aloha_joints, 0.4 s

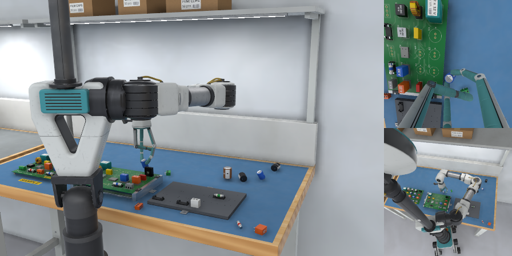R joints 85 42 -88 106 -93 89 -71, 451 -106 74, -5 1 -100, 69 -72 -4, 46, tips 0 53 154, 16 5 202, -17 7 201. Torso joints 378. Base. Camera -1045 -452 599, 97 9 -25, 8 -100 -2
[1.475, 0.741, -1.542, 1.842, -1.625, 1.556, -1.240, 0.26, 0.000, 0.053, 0.154, 0.016, 0.005, 0.202, -0.017, 0.007, 0.201, 0.378, 0.000, 0.000, 0.000]

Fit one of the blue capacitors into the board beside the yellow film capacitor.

[1.459, 0.604, -1.525, 1.790, -1.433, 1.612, -1.599, 0.18, 0.000, 0.053, 0.154, 0.007, 0.005, 0.199, -0.009, 0.005, 0.200, 0.379, 0.000, 0.000, 0.000]
